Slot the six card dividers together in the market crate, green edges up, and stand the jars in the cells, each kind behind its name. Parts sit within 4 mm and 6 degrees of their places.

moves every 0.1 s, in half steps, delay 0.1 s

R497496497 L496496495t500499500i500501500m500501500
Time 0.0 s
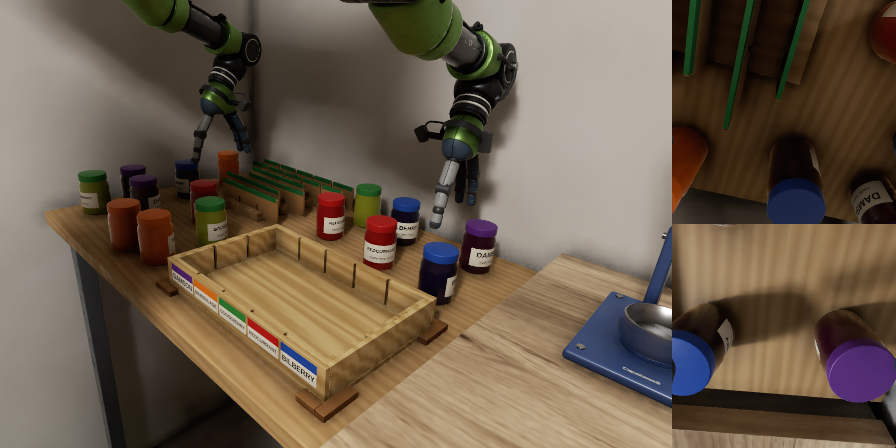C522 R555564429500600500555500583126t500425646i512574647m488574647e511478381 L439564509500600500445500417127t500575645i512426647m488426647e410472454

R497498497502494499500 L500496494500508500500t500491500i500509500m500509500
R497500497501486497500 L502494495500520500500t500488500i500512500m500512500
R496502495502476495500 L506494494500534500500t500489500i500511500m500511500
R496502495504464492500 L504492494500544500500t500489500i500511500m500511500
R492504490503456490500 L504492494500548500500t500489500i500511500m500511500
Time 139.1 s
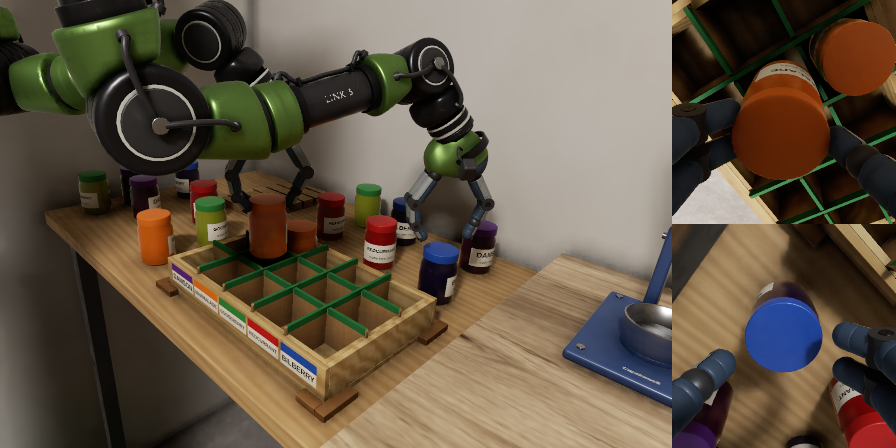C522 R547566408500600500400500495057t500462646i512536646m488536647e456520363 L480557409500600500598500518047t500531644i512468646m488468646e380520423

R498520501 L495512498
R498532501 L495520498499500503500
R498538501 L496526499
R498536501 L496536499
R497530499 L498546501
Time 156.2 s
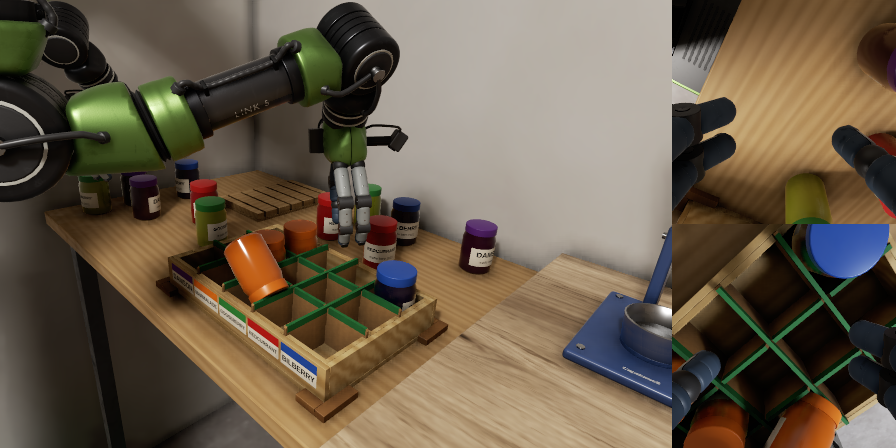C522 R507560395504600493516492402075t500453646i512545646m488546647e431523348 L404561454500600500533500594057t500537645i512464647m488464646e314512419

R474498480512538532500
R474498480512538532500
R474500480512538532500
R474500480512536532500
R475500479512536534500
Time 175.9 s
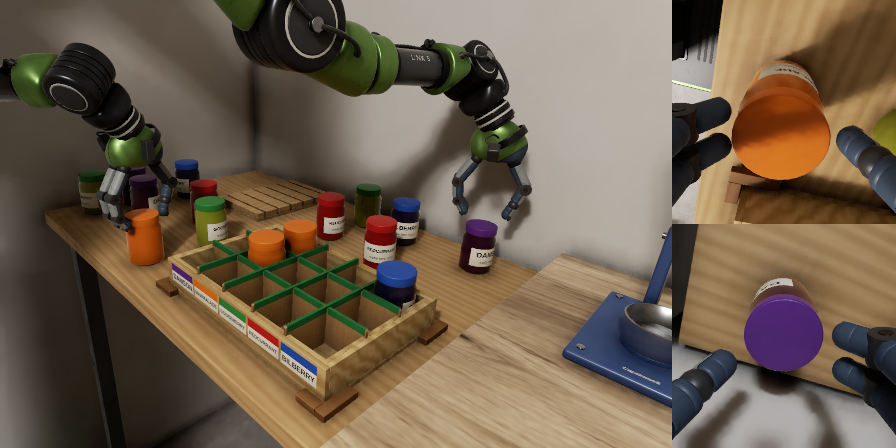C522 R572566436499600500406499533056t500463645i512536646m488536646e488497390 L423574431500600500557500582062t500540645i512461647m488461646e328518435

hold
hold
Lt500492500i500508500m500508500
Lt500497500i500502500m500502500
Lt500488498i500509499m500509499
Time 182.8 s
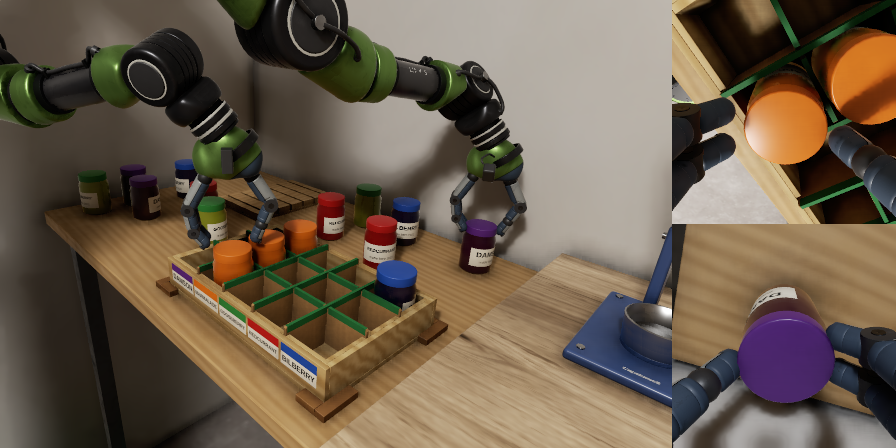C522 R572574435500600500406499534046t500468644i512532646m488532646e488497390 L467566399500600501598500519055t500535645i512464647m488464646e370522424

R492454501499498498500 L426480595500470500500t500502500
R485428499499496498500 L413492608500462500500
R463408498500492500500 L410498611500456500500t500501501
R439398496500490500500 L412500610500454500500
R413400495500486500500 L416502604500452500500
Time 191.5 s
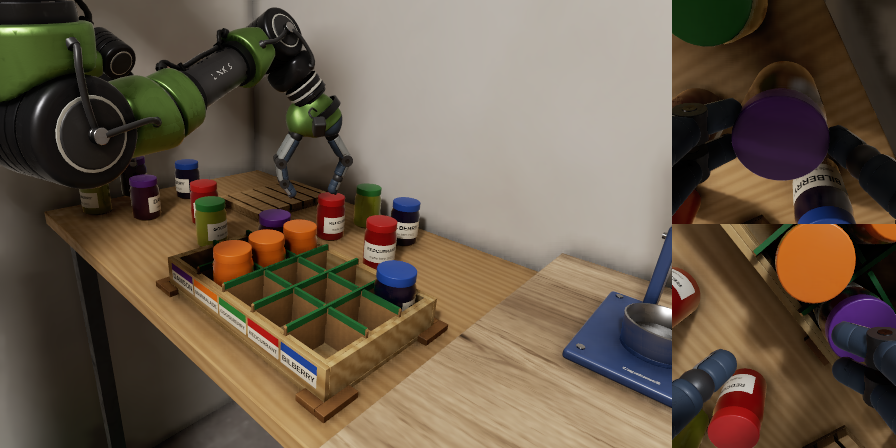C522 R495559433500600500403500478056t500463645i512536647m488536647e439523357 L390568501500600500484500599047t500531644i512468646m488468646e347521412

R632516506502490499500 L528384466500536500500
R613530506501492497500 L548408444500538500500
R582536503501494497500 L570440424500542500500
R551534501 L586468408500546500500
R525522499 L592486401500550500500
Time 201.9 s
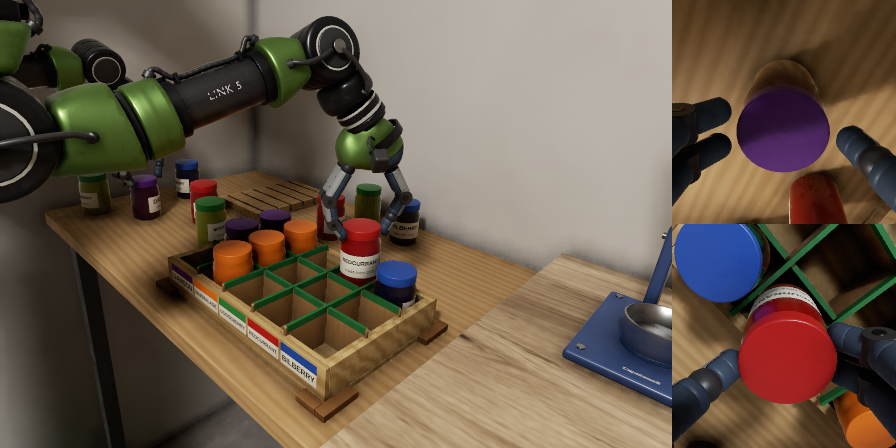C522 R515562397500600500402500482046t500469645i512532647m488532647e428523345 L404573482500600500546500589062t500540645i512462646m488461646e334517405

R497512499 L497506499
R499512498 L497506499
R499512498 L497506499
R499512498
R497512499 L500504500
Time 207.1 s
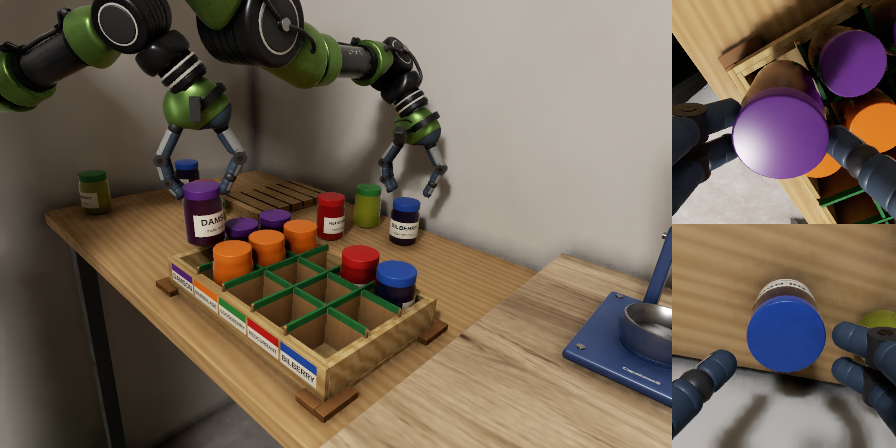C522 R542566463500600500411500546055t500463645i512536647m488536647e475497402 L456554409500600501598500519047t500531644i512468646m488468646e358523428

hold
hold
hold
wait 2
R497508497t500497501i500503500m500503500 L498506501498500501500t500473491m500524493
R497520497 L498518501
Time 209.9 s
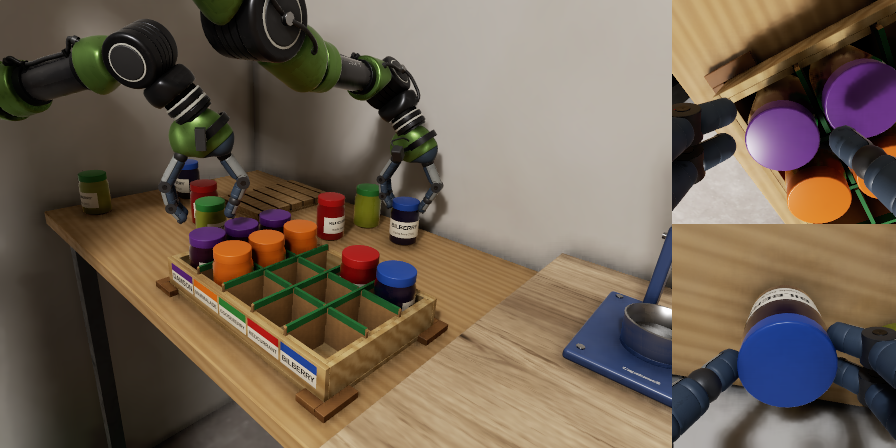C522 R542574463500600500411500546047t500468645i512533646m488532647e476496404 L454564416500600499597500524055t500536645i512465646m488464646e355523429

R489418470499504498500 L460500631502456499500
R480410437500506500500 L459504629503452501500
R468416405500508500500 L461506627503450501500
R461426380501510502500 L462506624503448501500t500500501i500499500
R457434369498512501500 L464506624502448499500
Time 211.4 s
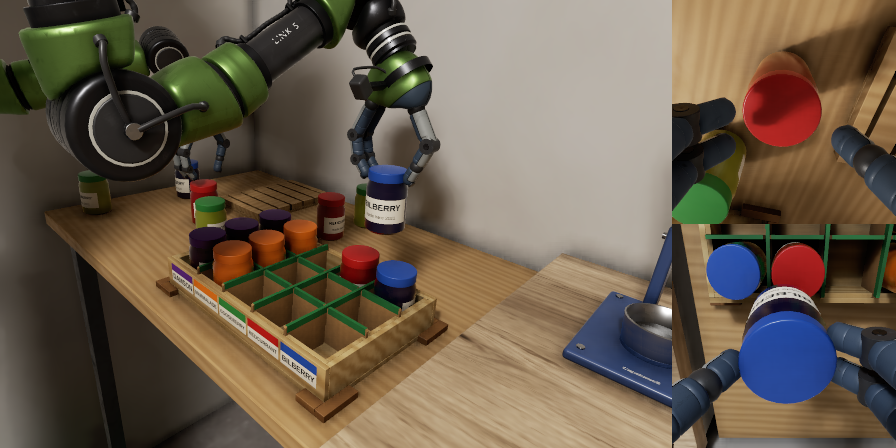C522 R522541397500600500423500564046t500469644i512532646m488532647e448522361 L437566478500600499557500582057t500537646i512464646m488464646e351523425

R461514374498512501500
R467530395498508501500
R474556428498506501500
R484576457500506500500
R491576480
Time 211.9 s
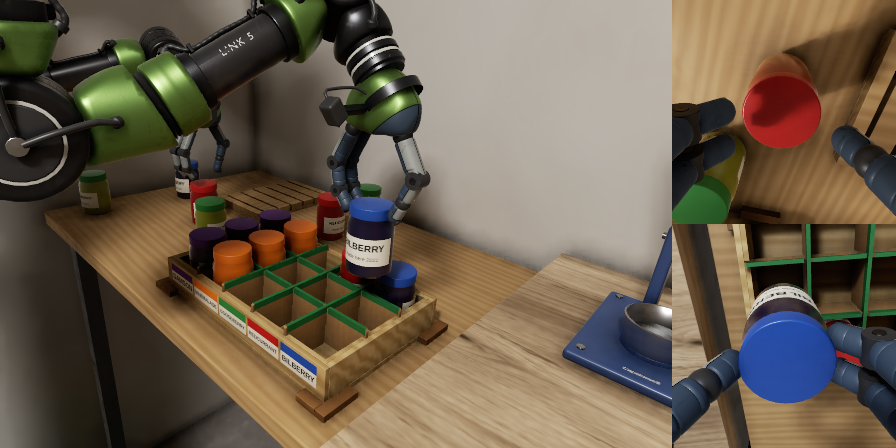C522 R515547375500600500428500569046t500469644i512532646m488532647e433523349 L437566478500600500557500582057t500537646i512464646m488464646e351523425

R497560491
R497534497
hold
hold
hold
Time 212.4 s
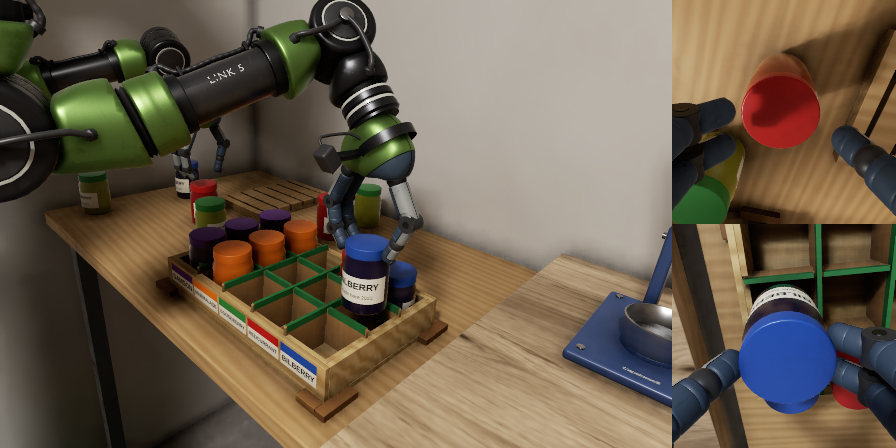C522 R515557374500600500429500570046t500469644i512532646m488532647e428523346 L437566478500600500557500582057t500537646i512464646m488464646e351523425

hold
R499504498 L497510499t500503500i500497500m500497500
R502512499501500502500 L495522498
R501520497 L495534498
R501524497 L496538499
R499534498 L497536499
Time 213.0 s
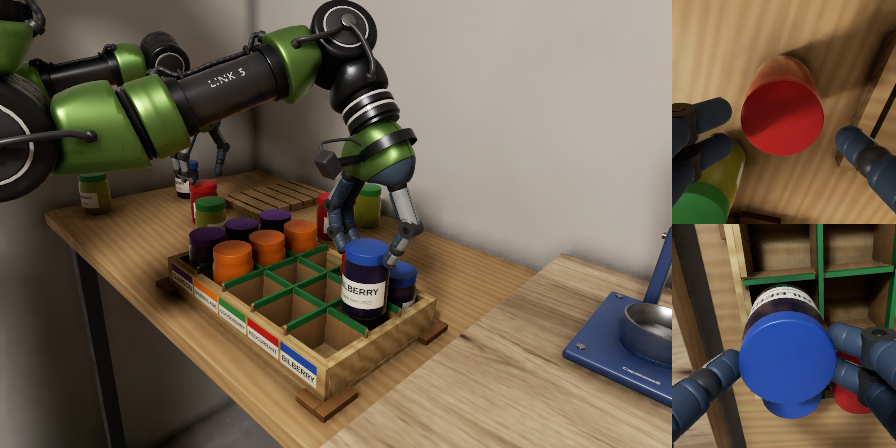C522 R515559373499600500429499570046t500469644i512532646m488532647e428523347 L437569478500600500557500582061t500540646i512462646m488462646e350523425

R497546499 L497530499
R497552499 L497518499
R497552499
R499540498
R500530500
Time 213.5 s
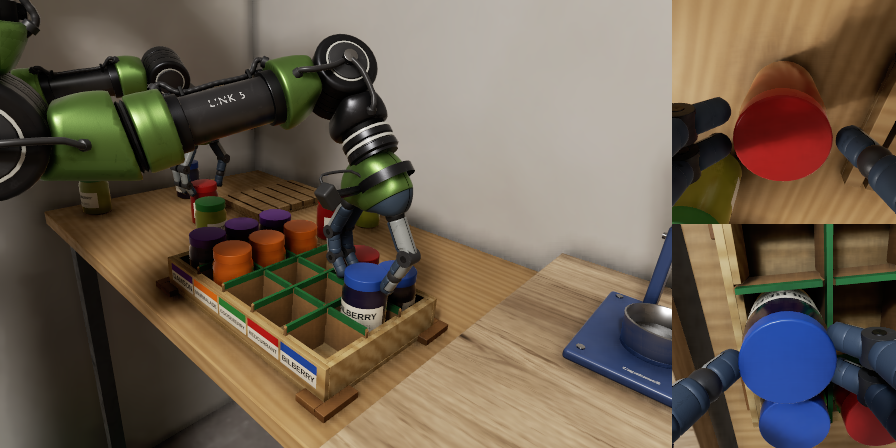C522 R515568373499600500429499570046t500469644i512532646m488532647e427523346 L437575478500600500557500582062t500540646i512461646m488461646e350523424

hold
R497506499
hold
hold
hold
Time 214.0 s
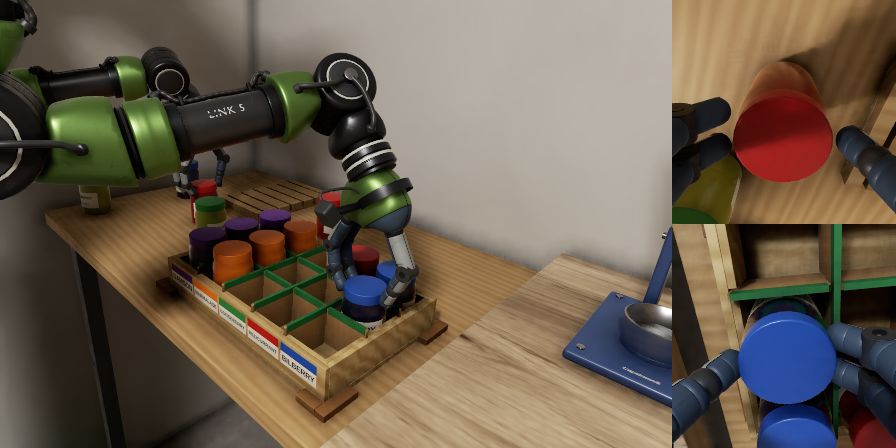C522 R515572373499600500429499570046t500469644i512532646m488532647e427523346 L437575478500600500557500582062t500540646i512461646m488461646e350523424

Rt500521494i500481495m500481495 Lt500496500i500504500m500504500
Rt500507499i500493499m500493499 Lt500488500i500512500m500512500
R498500501t500499500i500501500m500501500 Lt500493499i500505500m500505500
R498496501t500498500i500502500m500502500 Lt500498500
R498486501t500498500i500504500m500504500 Lt500491498i500505499m500506499
R497472499 Lt500480495i500514497m500515497
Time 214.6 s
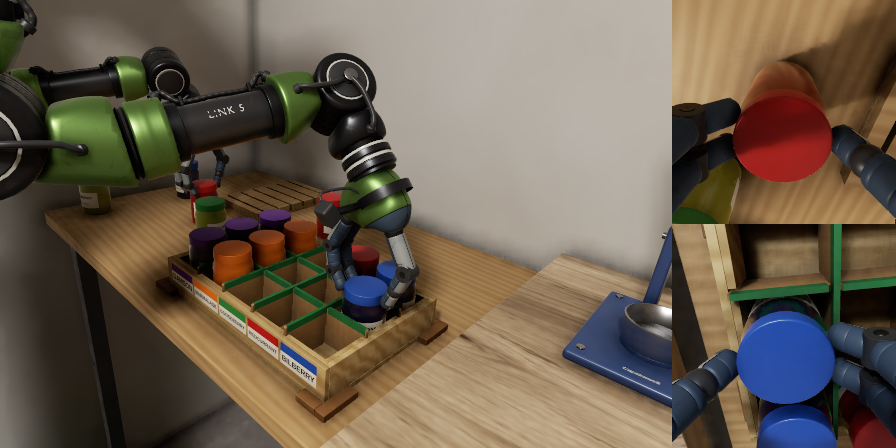C522 R515572373499600501429499570050t500466645i512533646m488533647e427523346 L437575478500600500557500582051t500534646i512467646m488467647e350523424

R497456491t500499500i500502500 Lt500470489i500522494m500523494
R496444476 L497496499i500523494m500524493
R494446449t500499500 L499486496t500472490i500524494
R495456421t500499500 L501468496m500525493
R493472398499500498500t500499500 L505440490499504498500
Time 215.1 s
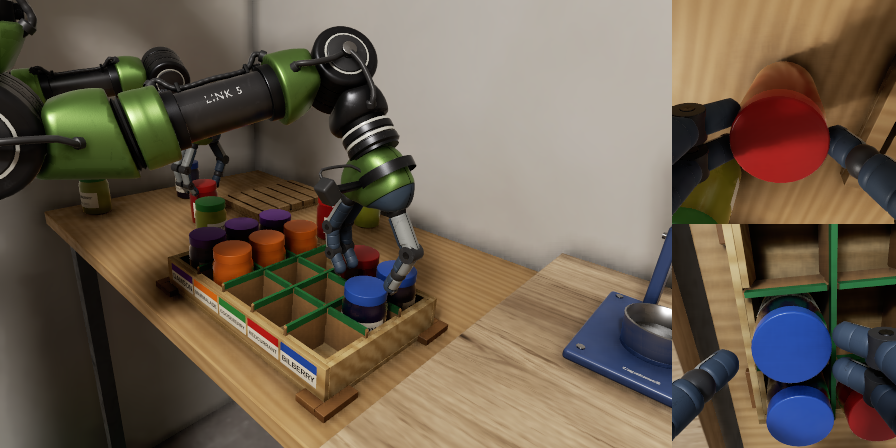C522 R515564371499600501429499570055t500464645i512536646m488536647e426523346 L437575478500600500557500582047t500531644i512467646m488467646e350523424

R493484386t500499501 L512416481499508498500
R492492390t500499501 L522394467500514500500
R493496403 L532384452500520500500
R495498427497500499500 L547390434500524500500
R496498448 L558406418500526500500
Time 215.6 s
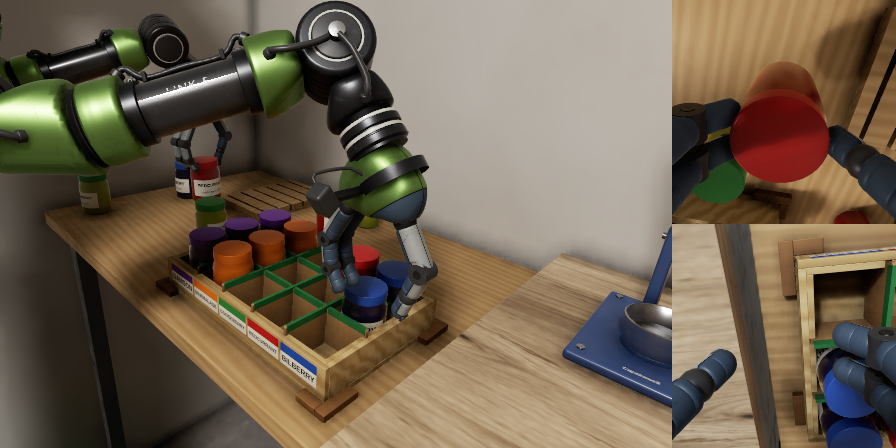C522 R514561350500600501429499570056t500463646i512536646m488536647e418521347 L440559474500600500562500578047t500531644i512467646m488467646e352523426

L569434401500530500500
R497500486 L576456392500532500500
L578478387500534500500
R497500497 L580488384500534500500
L581494384497536499500
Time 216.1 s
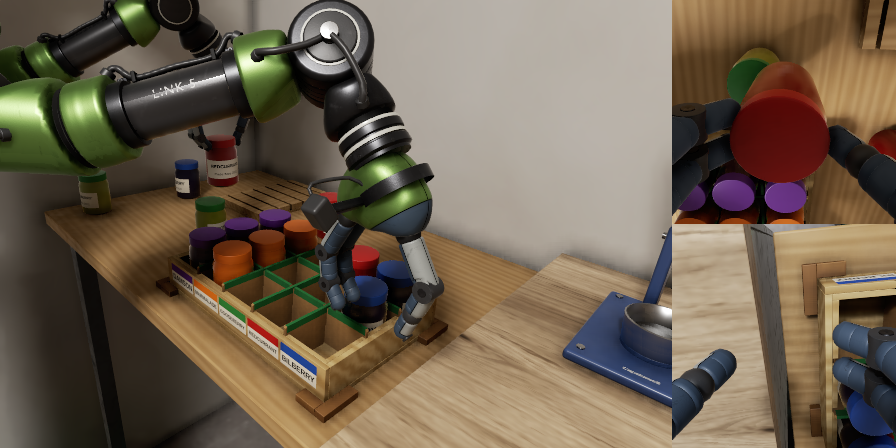C522 R514561344500600500429500570056t500463646i512536646m488536647e416521349 L453546455500600501577500564047t500531644i512467646m488467646e361523429

L583496381497536499500
L583498383497536499500
L581498384500536500500
L581498384499536498500
L581496382499536498500
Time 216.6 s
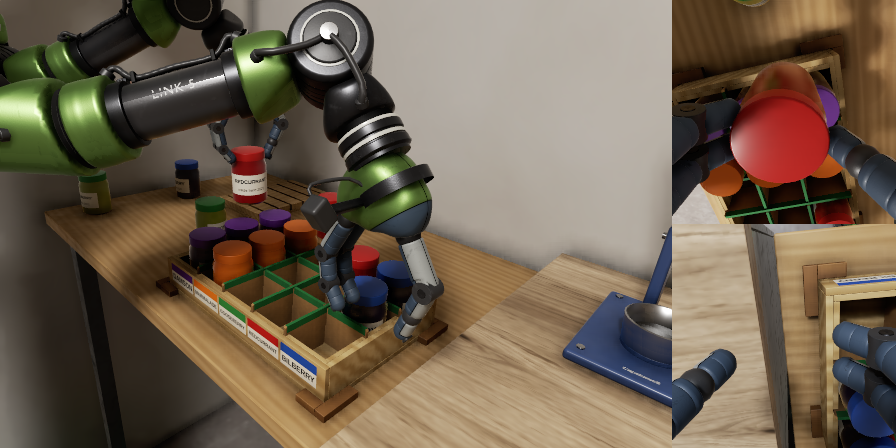C522 R514561343500600500429500570056t500463646i512536646m488536647e416521349 L470545431500600500590500543047t500531644i512467646m488467646e374522428

L581496382499536498500
L581496384499534498500
L581496384498532501500
L581498384497530499500
L578504387497528499500
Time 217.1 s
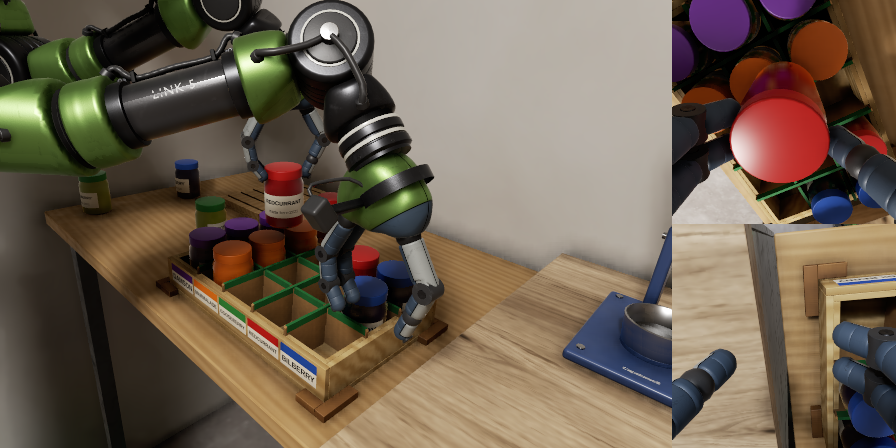C522 R514561343500600500429500570056t500463646i512536646m488536647e416521349 L486545410500600501598500522047t500531644i512467646m488467646e390517421

L574516393499524498500
L560538413499520498500
L543554436499516498500
L523558464
L509546484499506498500
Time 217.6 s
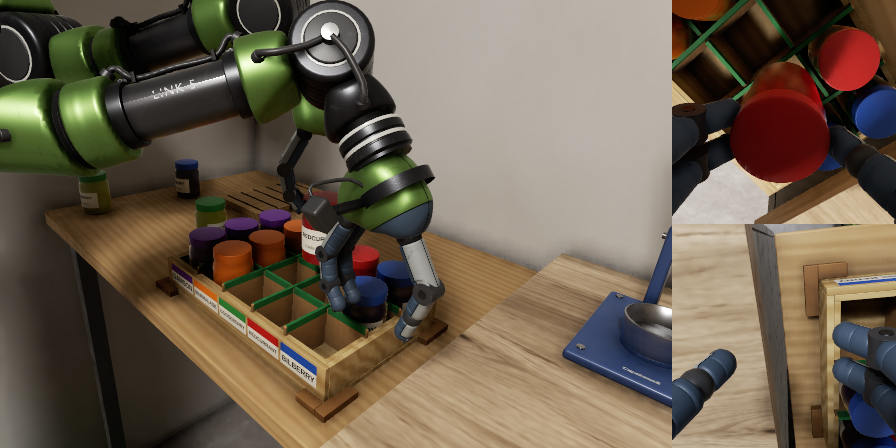C522 R514561343500600500429500570056t500463646i512536646m488536647e416521349 L502551387500600501600500503047t500531644i512467646m488467646e403510413

L501530496
hold
Lt500473491i500524493
L496498501
hold
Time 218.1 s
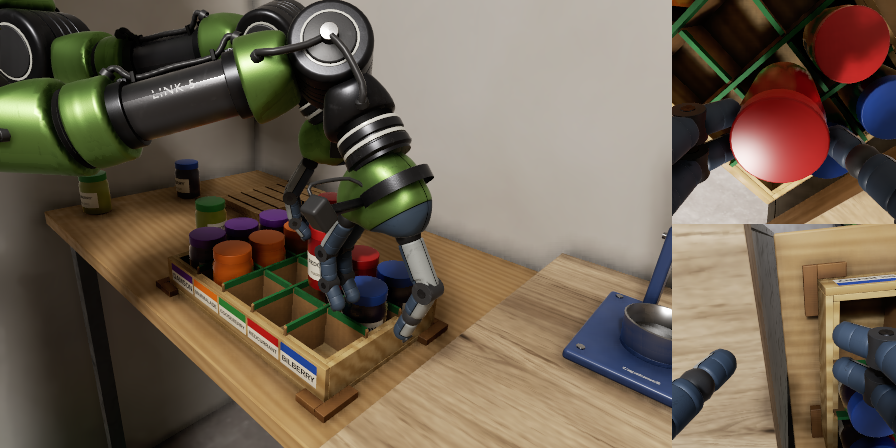C522 R513561343500600500429500570056t500463646i512536646m488536647e416521349 L503557385500600500600500500047t500531644i512467646m488467646e404510413

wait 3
L496496501
hold
L496496501
hold
hold
L496498501
L496502501
L498508501
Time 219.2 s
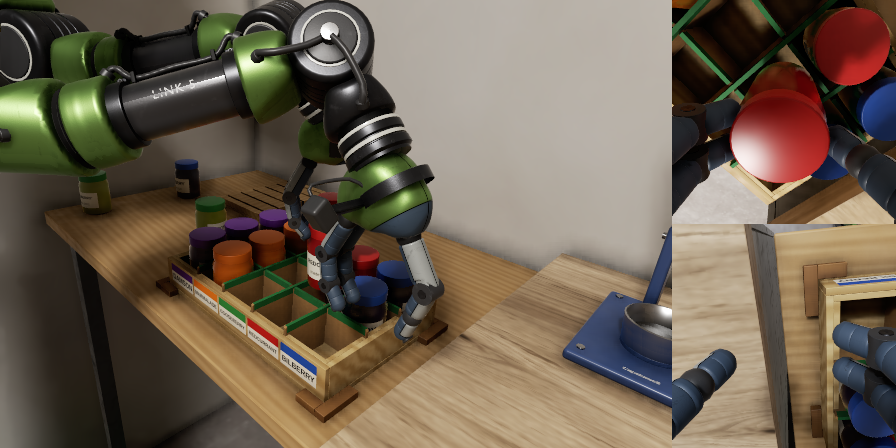C522 R514561343500600500429500570056t500463646i512536646m488536647e416521349 L503557386500600500600500501047t500531644i512467646m488467646e404510413

L498512501
L498512501
L497510499500500500500
L496512499
L496512499
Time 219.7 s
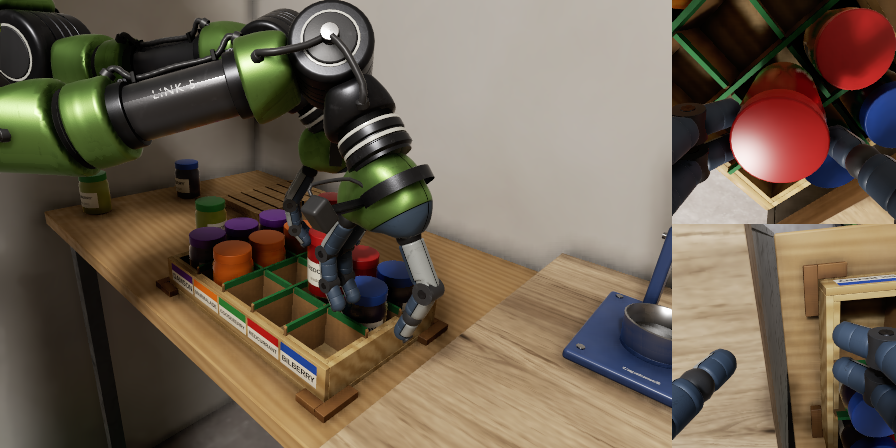C522 R514561343500600500429500570056t500463646i512536646m488536647e416521349 L503560386500600500600500501047t500531644i512467646m488467646e403510413

L496512501
L498512501
L498512501
L497512499t500474492
L497512499
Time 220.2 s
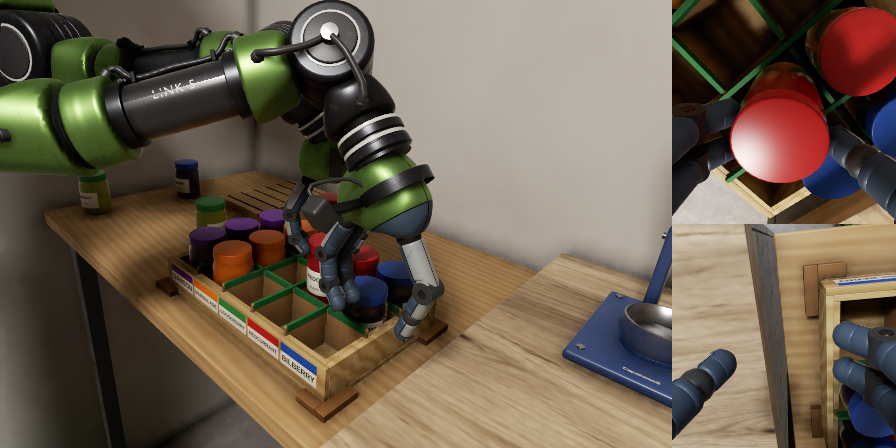C522 R514561343500600500429500570056t500463646i512536646m488536647e416521349 L503563386500600500600500501047t500531644i512467646m488467646e403510413

L497512499
L497512499
L498512501
L496512501
L496512501
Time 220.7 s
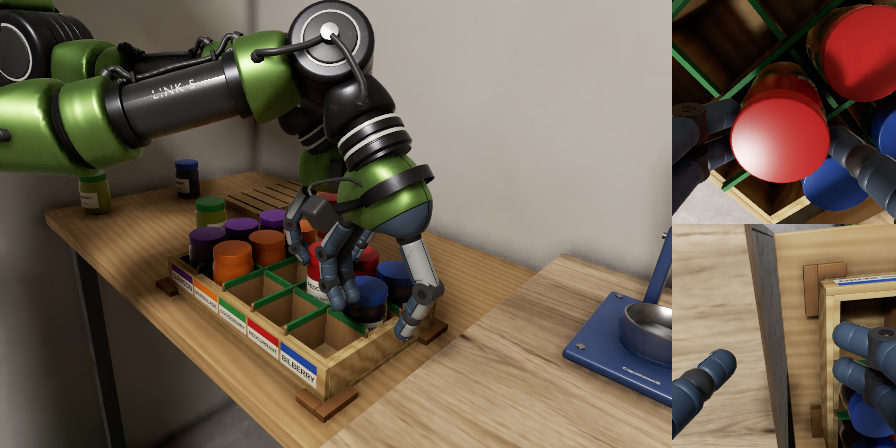C522 R514561343500600500429500570056t500463646i512536646m488536647e416521349 L503567386500600500600500501047t500531645i512468646m488467646e403510413

L496512501
L497512499
L497512499
L497512499
L498512501
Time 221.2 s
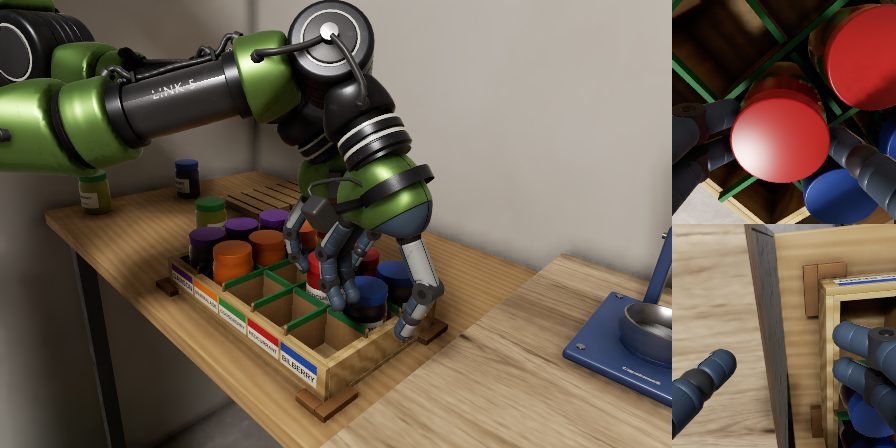C522 R514561343500600500429500570056t500463646i512536646m488536647e416521349 L503570386500600500600500501047t500531645i512468646m488467646e403510413

L498512501
L496512501
L496508499
L496504499
hold
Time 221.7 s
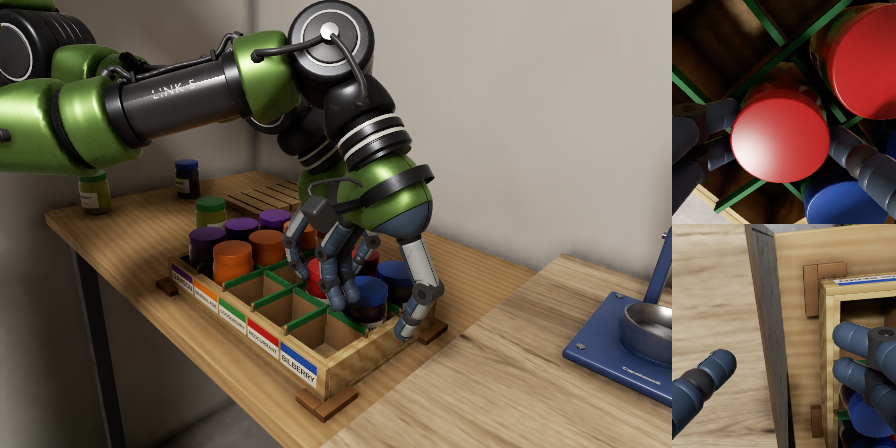C522 R514561343500600500429500570056t500463646i512536646m488536647e416521349 L503573386500600500600500501047t500531645i512468646m488467646e404510413

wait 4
L498500501
hold
hold
hold
L496500499t500485497i500514497m500514497
L496498499t500499500i500501500m500501500
Lt500501500i500499500m500499500
L496494499t500502500i500497500m500497500
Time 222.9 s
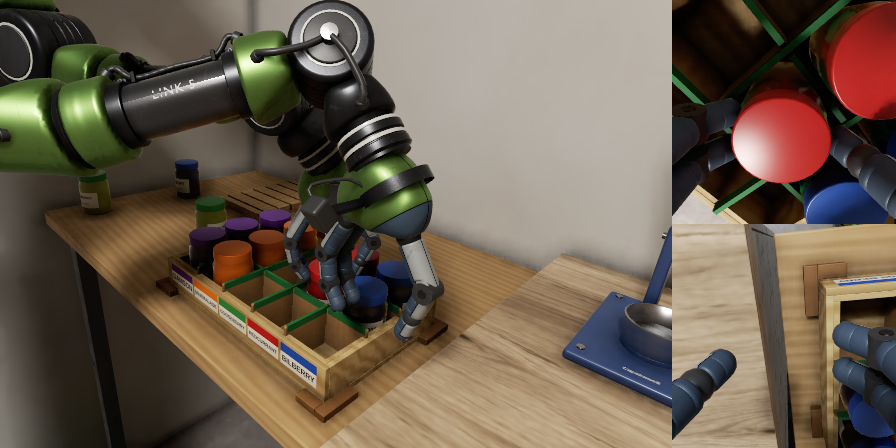C522 R514561343500600500429500570056t500463646i512536646m488536647e416521349 L503573386500600500600500501049t500533645i512468646m488467646e404510413

L496482499i500497500m500497500
L494466502t500501500
L488450515500498500500
R497498503 L476442534500494500500t500500499
R497498514500498500500 L457450564500486500500t500501499
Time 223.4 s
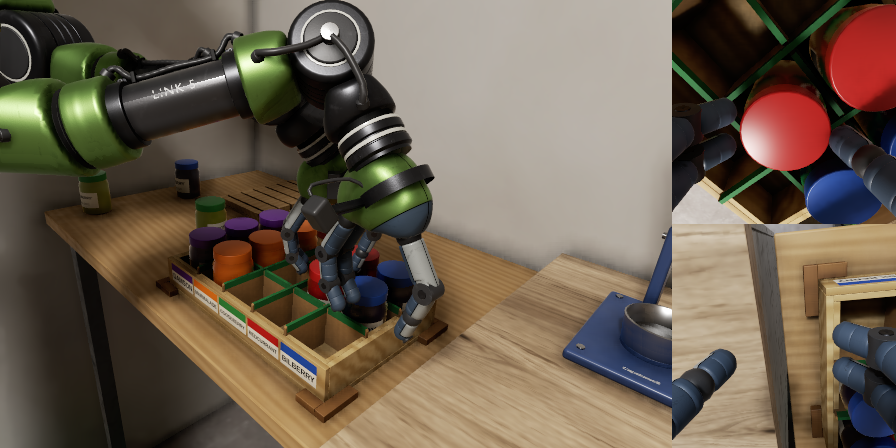C522 R514561343500600500429500570056t500463646i512536646m488536647e416521349 L503569386500600500600500501055t500536645i512464646m488464646e403510413

R497498533500496500500 L439462590500480500500t500501500
R495496563500490500500 L425478610500474500500
R495496591500484500500 L419488618500468500500t500501501
R494496615500476500500 L416494622501464502500
R495496629500470500500 L417496623501462502500
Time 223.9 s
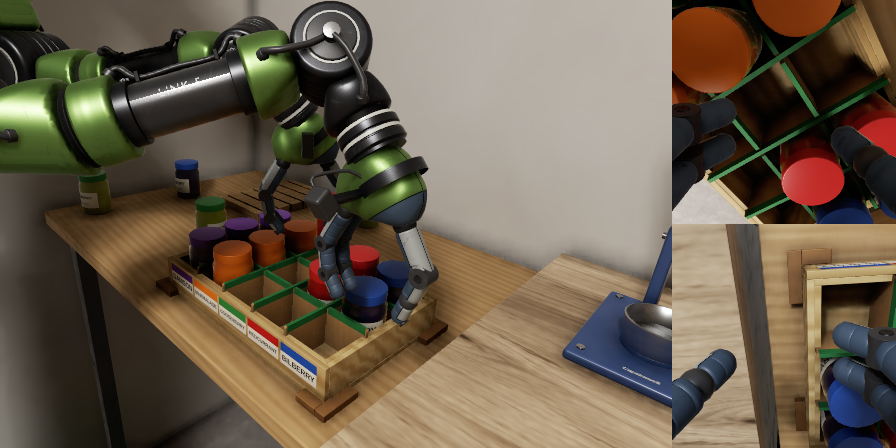C522 R513561351500600500426500567056t500463646i512536646m488536647e417521347 L492562403500600500599500514056t500537645i512464646m488464646e391517421

R495496640502466499500 L417496623501460502500
R494496642502462499500 L417494623502458499500
R493496645502458499500 L416494622502456499500
R493496645502456499500 L416494622502454499500
R493496645502454499500 L416496622501452502500
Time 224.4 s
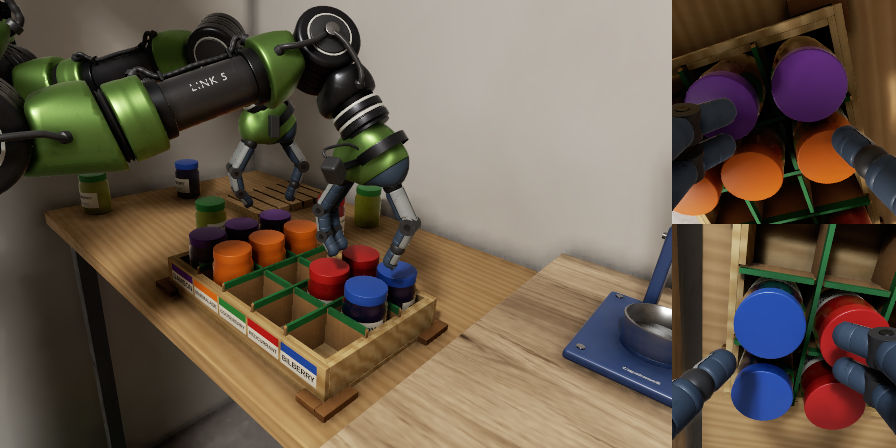C522 R513560379500600499412501548056t500463646i512536646m488536647e425522344 L476561428500600500591500541056t500537645i512464646m488464646e375522427

R493496645503452501500 L417496623501452502500
R495496644503450501500 L417496623501450502500
R495494644503450501500 L417496623500450500500
R495494644500452500500 L416496622502450499500
R495494644502452499500 L416496622503452501500
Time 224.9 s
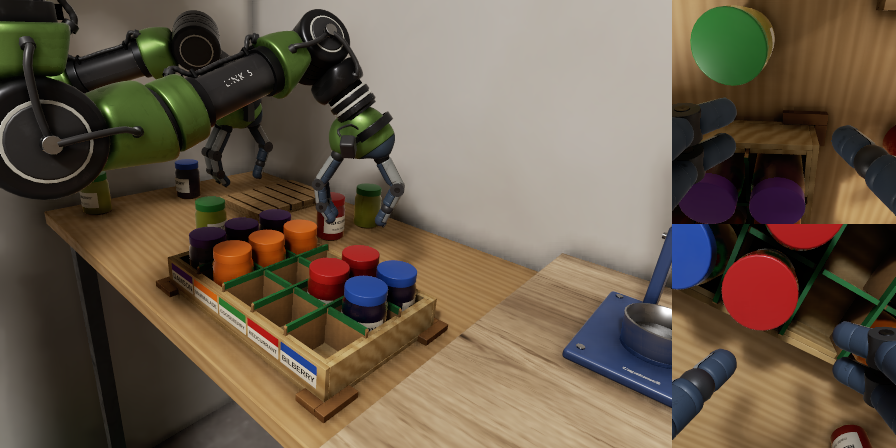C522 R512560408500600499401500516056t500463646i512536646m488536647e436523351 L460560453500600499572500570056t500537645i512464646m488464646e363523429

R494496642502454499500 L416496622503452501500
R494496642502454499500 L416496622501454502500
R494496642501456502500 L417494623500454500500
R495496644500458500500 L417496623500456500500
R495496644503462501500 L416496622503458501500
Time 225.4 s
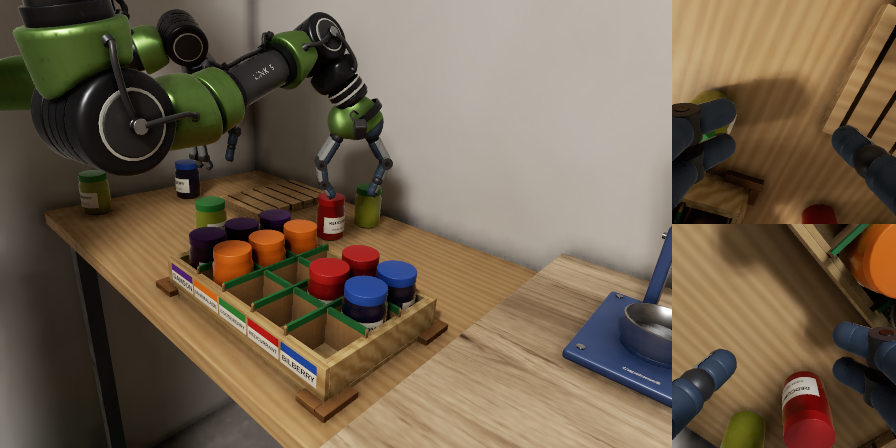C522 R512559437500600499401500484056t500463646i512536646m488536647e446521365 L443559478500600499545501589056t500537645i512464646m488464646e358523429

R495494640502466499500 L418496621503462501500
R495494629502472499500 L418496621503464501500
R496494614502476499500 L420494620503468501500
R495496587 L424494612503472501500
R496496561503490501500 L433494598502478499500
